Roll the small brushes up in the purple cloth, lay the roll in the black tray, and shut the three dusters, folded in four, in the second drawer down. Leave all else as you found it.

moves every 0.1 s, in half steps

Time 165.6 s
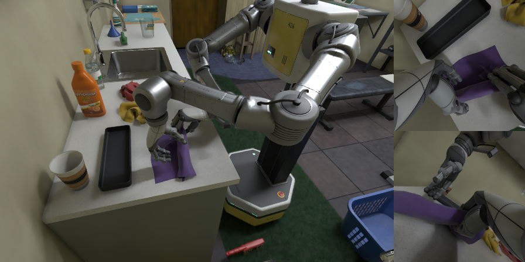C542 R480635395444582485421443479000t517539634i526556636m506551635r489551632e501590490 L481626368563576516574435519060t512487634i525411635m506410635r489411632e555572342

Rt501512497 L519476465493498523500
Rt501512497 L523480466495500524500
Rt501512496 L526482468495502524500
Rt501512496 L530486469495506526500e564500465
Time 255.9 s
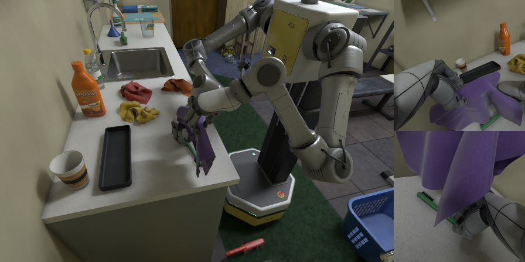C542 R489643394505600493419500441008t516537634i525562635m507559635r488556632e498594503 L499594363474595517593521530019t514475636i525439636m506439635r488439632e596615344

Rt501508498i499494499 Lt503479495
Rt501508498 Lt503479495
Rt501509498i499495498 Lt503479495
Lt503479495
Lt503479495
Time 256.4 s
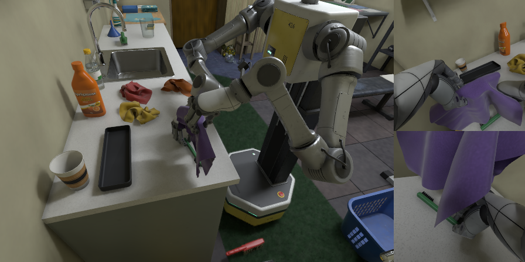C542 R489643394505600493419500441008t516536634i524561635m507558635r488555632e498594503 L499594363474595517593521530019t514475636i525439636m506439635r488439632e596615344

Lt503479495e515470472
Lt503479495e537434444
Lt503479495e548410432
Lt503479495e547400434
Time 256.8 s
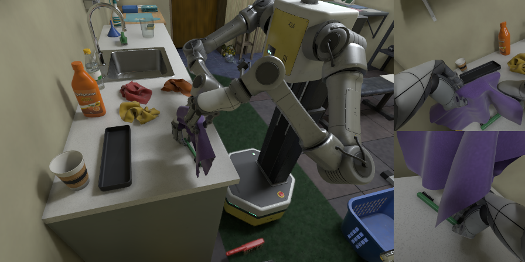C542 R489643394505600493419500441007t516536634i524561635m507558635r488555632e498594503 L499594363474595516593520530019t514475636i525439636m506439635r488439632e603605335

Lt503479495e544394441
Rt500509498i500496499 Lt503479495e538390448
Rt500509498 Lt503479495e533388457
Rt500509498 Lt503479495e527388466
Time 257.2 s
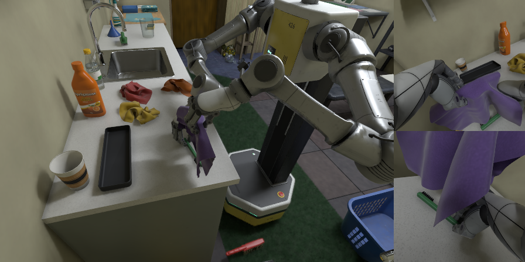C542 R489643394505600493419500441008t516536635i525561636m507558635r488555632e498594503 L499594363474595516593520530019t514475636i525439636m506439635r488439632e611583324

Rt500509497 L502498502t503479495e519388475
Rt500509497 Lt503479495e514394482
Rt500509497 Lt503479495e512404488
Rt500509497 Lt503479495e505410493
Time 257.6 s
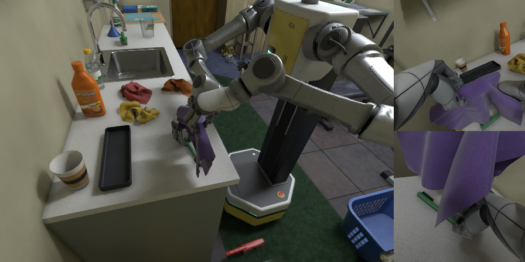C542 R489643394505600493419500441008t516536634i525561636m507558635r488555632e498594503 L499594363474595516593521530019t514475636i525439636m506439635r488439632e615562320

Rt500509497e500498498 Lt503479495e502418498
Rt500509497 Lt503479495e502426500
Rt500509498m499497499e496492497 Lt503479495e500436502
Rt500509498 Lt503479495e497446504
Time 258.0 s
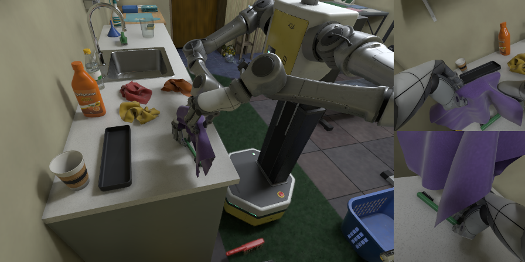C542 R489643394505600493419500441008t516536634i525561636m507558635r488555632e498594503 L499594363474595517593521530019t514475636i525439636m506439635r488439632e615548320

Rt500509498 Lt503479495e497450504
Rt500509497 Lt503479495e497456504
Rt500509497 Lt503479495e495458505
R501502504t500509497 Lt503479495e491464506
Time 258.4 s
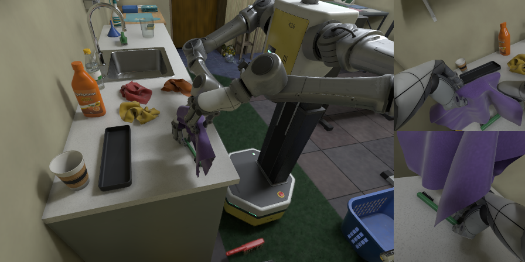C542 R489643394505600493419500441008t516536634i525561636m506558635r488555632e498594503 L499594363473595517593521530019t514475636i525439636m506439635r488439632e615538321

R499500516500502500500t500509498 L503502505t503479495
R495500527500504500500t500509498 Lt503479495
R492500543500504500500t500509498 L504504509t503479495
R490498553502506500500t500509497 L506502511t503479495
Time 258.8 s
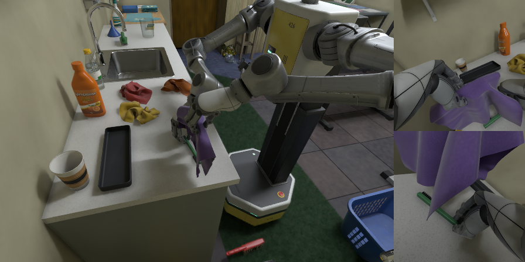C542 R488643399505600493418500443008t516536634i525561636m506558635r488555632e497594507 L500594364473595517593521530019t514475636i525439636m506439635r488439632e614536322

R487498559502508502500t500509497 L508504514t503479495
R489498559502506502500t500509497 L507504516500502502500t503479495
R491500559502506500500t500509498e489494545 L510508522t503479495
R491500557502506500500t500509498e489490545 L511508529500502502500t503479495
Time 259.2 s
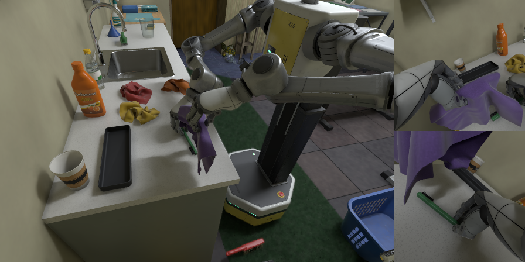C542 R486642411503600494415500447008t516536634i525561636m506558635r488555632e495595518 L501595367473595517593521529019t514475636i525439636m506439635r488439632e614537321

R493500558502506500500t500509498 L510510531497502504500t503479495
R493502560502506500500t500509497 L512510533t503479495
R493502560502506500500t500509497m500497498 L514510533500502502500t503479495
R493500558502506500500t500509497 L512508535500504502500t503479495
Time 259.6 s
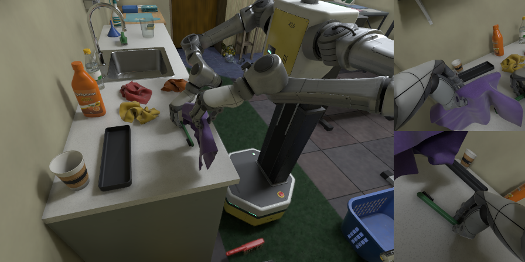C542 R484642423503600494413500450007t516536634i525561636m506558635r488555632e494596528 L503597373471594516593524528019t514475636i525439636m506439635r488439632e613540321

R493502558502506500500t499508498e496490544 L512510533499504504500t503479495
R491502559502506500500t499508498 L512510533t503479495
R491502559502506500500t499508498 L512510533500502502500t503479495e484500501
R493500558502506500500t499509498 L510508534500504502500t503479495e475466505
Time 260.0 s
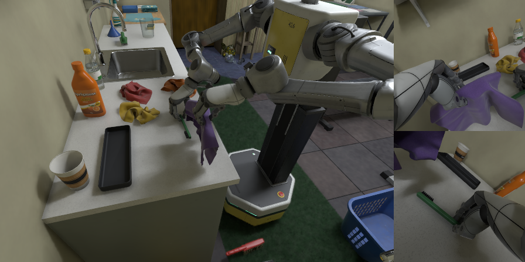C542 R482642435502600495411500454008t516535634i525561636m506558635r488555632e494595539 L505599379470594517593526526019t514475636i525439636m506439635r488439632e611542321

R494502554502506500500t499509498 L510508532499502504500t503479495e467434512
R495502548502506500500t499509498 L511508529500502502500t503479495e464424516
R493502549502506500500t499509497 L513510527500502502500t503479495e464432518
R492500553504506501500t499509497i499496498 L515512527500504502500t503479495e461436521
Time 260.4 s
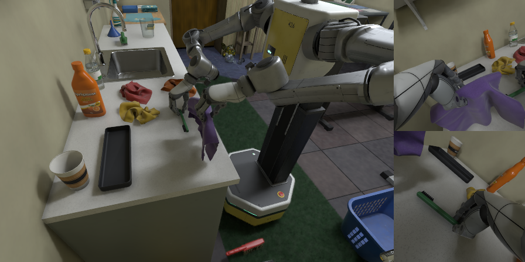C542 R480642445501600496409500458008t516536634i525561636m506558635r488555632e496594548 L507600385467593517593528524019t514475636i525439636m506439635r488439632e604529323

R491504557504504501500t499509497 L517512530498504502500t503479495e457440522
R491502557504504501500t499509498 L516512534498504502500t503479495e448440527
R491502559502506500500t499509498 L514514533500504502500t503479495e443444530
R491504559502506500500t499509498 L511512527500504502500t503479495e457460524
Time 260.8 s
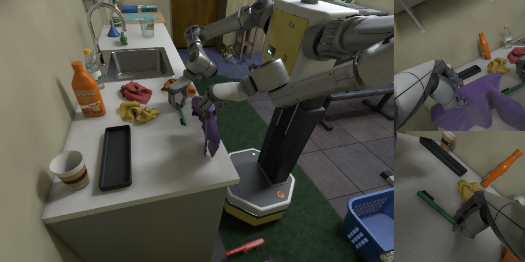C542 R478642457501600498408500462008t516536634i525561635m506558635r488555632e497592558 L509602391465592517593531522019t514475636i525439636m506439635r488439632e594518328

R491502545502504500500t499509498 L507508516t503479495e477478514
R498500522t499509497 Lt503479495
Rt499509497 Lt503479495
R502502500502500500500t499509497 Lt503479495
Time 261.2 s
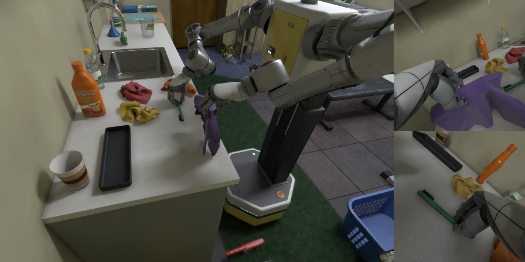C542 R477642463501600499407500463007t516536634i525561635m506558635r488555632e499591563 L510603393465592517593531521019t514475636i525439636m506439635r488439632e591516330

Rt499509498 Lt503479495
Rt499509498 Lt503479495
Rt499509498 Lt502480495
Rt499509497 Lt502480495
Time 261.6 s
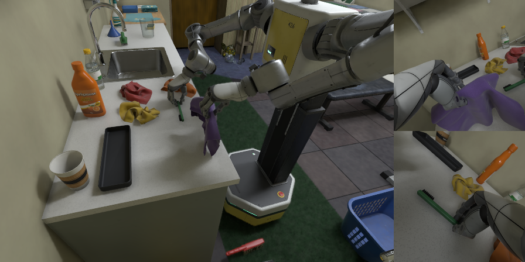C542 R476643463501600499407500463008t516536635i525560635m506558635r488555632e498591562 L510603393465592517593531521019t514474635i525439636m506439635r488439632e591516330

Rt499509497 Lt502480495
Rt499509497 Lt502480495
Rt498509498 Lt502480495
Rt498509498 Lt502480495
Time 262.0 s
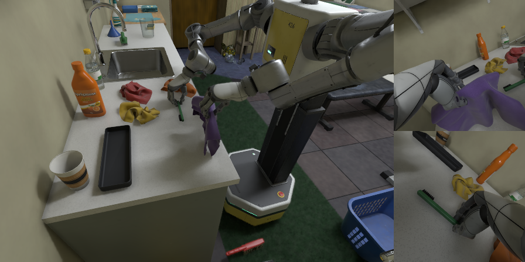C542 R476643463501600500407500463008t516536634i525560635m506558635r488555632e498591562 L510603393465592517593531521019t514474635i525439636m506439635r488439632e591516330

Rt498509498 Lt502480495
Rt498509497 Lt502480495
Rt498509497 Lt502480495
Rt498509497i500497499 Lt502480495
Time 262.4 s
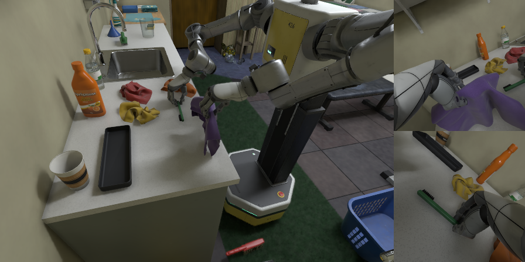C542 R476643463501600499407500463008t516536634i525560635m506558635r488555632e498591562 L510603393465592517593531521019t514474635i525439636m506439635r488439632e591516330

Rt498509497 Lt502480495
Rt498509498 Lt502480495
Rt498509498 Lt502480495
Rt498509498 Lt502480495
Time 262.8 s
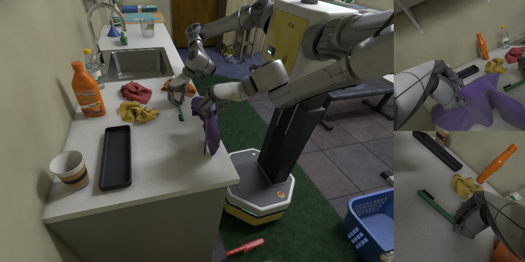C542 R476643463501600500407500463008t516536634i525561635m506558635r488555632e498591562 L510603393465592517593531521019t514474635i525439636m506439635r488439632e591516330

Rt498509497 Lt502480495
Rt498509497 Lt502480495
Rt498509497 Lt502480495
Rt498509498 Lt502480495
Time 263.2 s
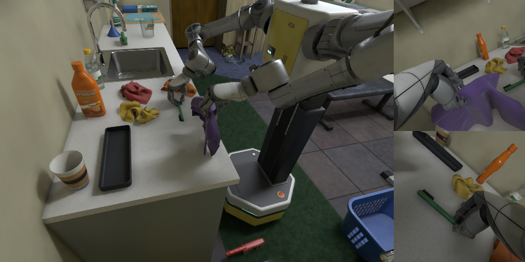C542 R476643463501600499407500463008t516536634i525561635m506558635r488555632e498591562 L510603393465592517593531521018t514474635i525439636m506439635r488439632e591516330

Rt498509498 Lt502480495
Rt498508498m500498499 Lt502480495
Rt499504499i500498500m500499500r500499499 Lt502480495
Rt500500499i500501500m500499500r500501500 Lt502480495
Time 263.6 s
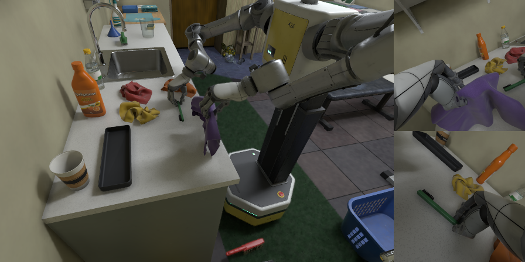C542 R476643463501600499407500463008t516536635i525561635m506558635r488555632e498591562 L510603393465592517593531521018t514474635i525439636m506439635r488439632e591516330

Rt500499500m500501500 Lt502480495
Rr500501500 Lt502480495
Rt500499500i500501500m500502500r500501500 Lt502480495
Rt500499500i500502500m500502500r500502500 Lt502480495
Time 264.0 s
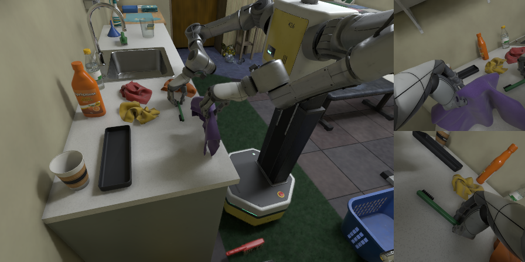C542 R476643463501600500407500463011t516534635i525562635m506560635r488557632e498591562 L510603393465592517593531521018t514474635i525439636m506439635r488439632e591516330

Rt499495500i500506500m500506500r500506500 Lt502480495
Rt499493500i500509500m500512500r500511500 Lt502480495
Ri500509500m500512500r500515500 Lt502480495
Rr500512500 Lt502480495
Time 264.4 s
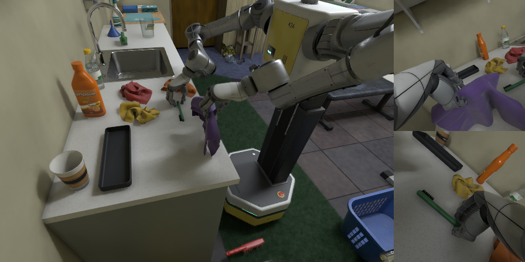C542 R476643463501600500407500463027t515528634i525571635m506571635r488567632e498591562 L510603393465592517593531521018t514474635i525439636m506439635r488439632e591516330

Rt500500499 Lt502480495
Rt500501500 Lt502480495
Lt502480495
Lt502480495
Lt502480495
Lt502480495
Lt502480495
R502496500500500502500t499496500i500504500m500503500r500504500 L502506502t502480495
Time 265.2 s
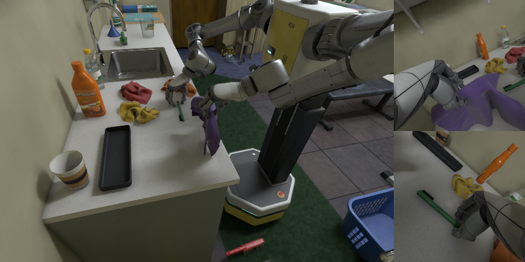C542 R476643463501600500407500463030t515528634i525573635m506574635r488574632e498591562 L510603393465592517593531521018t514474635i525439636m506439635r488439632e591516330

R502490500t499493500i500507500m500507500r500507500 L499514504t502480495
R504480499499498504500 L497524506500502500500t502480495e487522495
R504472499499498504500i500504500 L495536505500502498500t502480495e485536491
R507468495499498504500 L493540503t502480495e486536489
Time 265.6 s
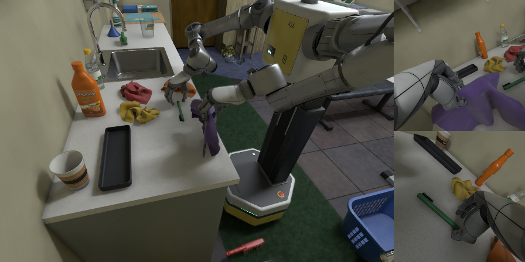C542 R477639463498600499407498463043t514521634i525580635m506580635r488581632e498589562 L509608394466592518593531520018t514474635i525439636m506439635r488439632e588520329

R507468493499496504500 L491538502500502498500t502480495e485536495
R510474492499496504500 L485534501499502496500t502480495e484532497
R511480488497496504500 L480530500499500494500t502480495e484530497
R513482484497494504500 L474528499501500494500t502480495e484526499
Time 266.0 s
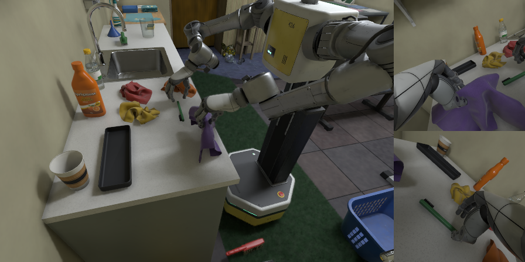C542 R478633460496600498408495460044t514521634i525581635m506581635r488581632e496587561 L506615394469594518594527519018t514474635i525439636m506439635r488439632e584528328

R514484482500494502500 L472528499501500494500t502480495e484524499
R514486480500494502500 L470528496501500494500t502480495e484526501
R514486482498494502500 L470526496501500496500t502480495e481520502
R514486482498494502500 L470526496499500496500t502480495
